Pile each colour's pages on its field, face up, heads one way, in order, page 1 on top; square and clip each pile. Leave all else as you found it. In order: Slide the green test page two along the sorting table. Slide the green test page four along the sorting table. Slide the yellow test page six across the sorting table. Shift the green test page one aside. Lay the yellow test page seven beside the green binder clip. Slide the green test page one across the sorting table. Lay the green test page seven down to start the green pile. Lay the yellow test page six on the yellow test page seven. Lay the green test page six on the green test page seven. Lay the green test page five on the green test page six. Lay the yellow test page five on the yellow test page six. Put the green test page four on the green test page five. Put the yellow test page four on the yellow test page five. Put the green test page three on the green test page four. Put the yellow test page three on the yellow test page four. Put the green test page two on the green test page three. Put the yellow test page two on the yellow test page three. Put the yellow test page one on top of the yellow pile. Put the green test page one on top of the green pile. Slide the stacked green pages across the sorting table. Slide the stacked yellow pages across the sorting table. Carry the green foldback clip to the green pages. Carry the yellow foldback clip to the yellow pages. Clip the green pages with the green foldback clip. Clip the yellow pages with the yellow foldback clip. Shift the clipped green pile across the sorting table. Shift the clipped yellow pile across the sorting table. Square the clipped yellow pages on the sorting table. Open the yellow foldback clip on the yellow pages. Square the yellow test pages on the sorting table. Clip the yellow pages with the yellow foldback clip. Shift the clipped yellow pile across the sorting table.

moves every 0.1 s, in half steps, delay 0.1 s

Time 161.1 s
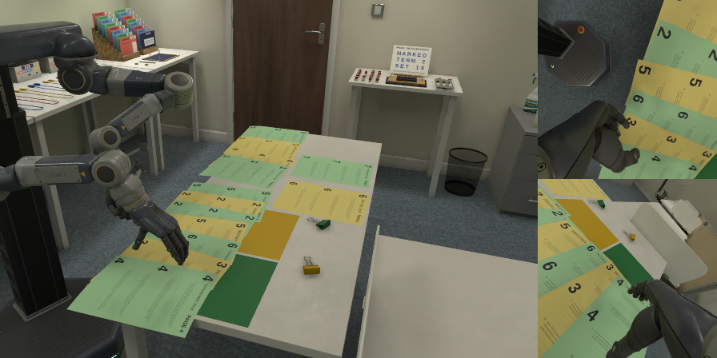C527 R437660465487599497599513494096t515488623i521606624m504606625r487607622l472605602e341615466 L410664507560548436533412465024t515480624i515426625m506457574r490460566l479461560e428594590

R481516513497466501500 L434514436495498496500
R482516512496466500500 L438518438497496497500
R482516512496466498500 L451528448
R483514510498468499500 L469538460498500499500
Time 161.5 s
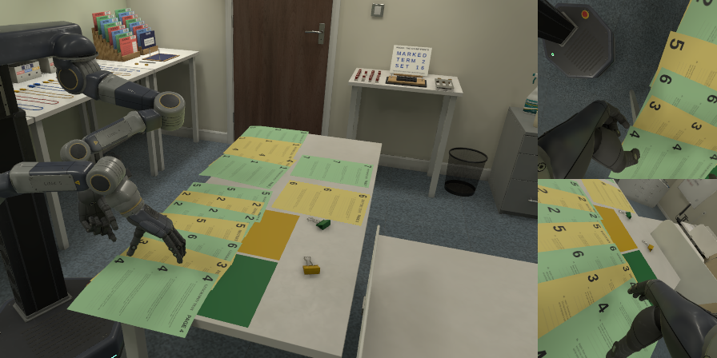C527 R433664468488599491597513520096t515488623i521606624m504606625r487607622l472605602e338619465 L397668493563545436531411468024t515481624i515426625m506457574r490460566l479461560e425604567

R490508509500480500500 L491554476498500499500
R496502505 L505560489
L507538499
L501512503
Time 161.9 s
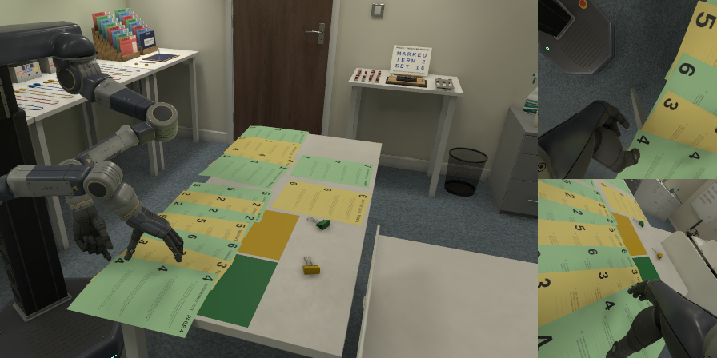C527 R432666469490599490594513531096t515488623i521606624m504606625r487607622l472605602e336620464 L396680488563544436531410468024t515481624i515426625m506457574r490460566l479461560e420611560

hold
hold
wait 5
R497498503 L499498502
R498498504
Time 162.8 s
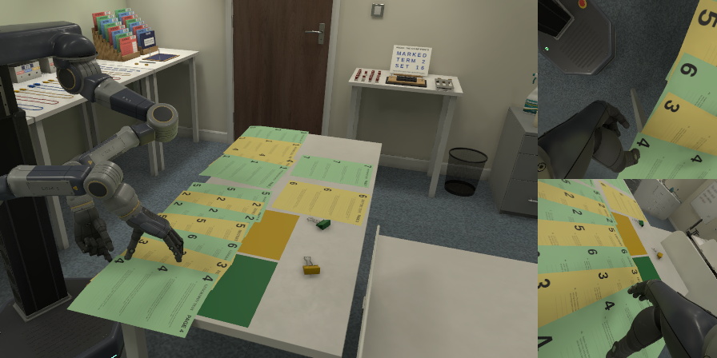C527 R432666469489599490594513531096t515488623i521606624m504606625r487607622l472605602e336620464 L396680488563544436531410468024t515481624i515426625m506457574r490460566l479461560e420612561

hold
hold
R497498501
R496504500 L502500501
R495532498497500501500 L519500495
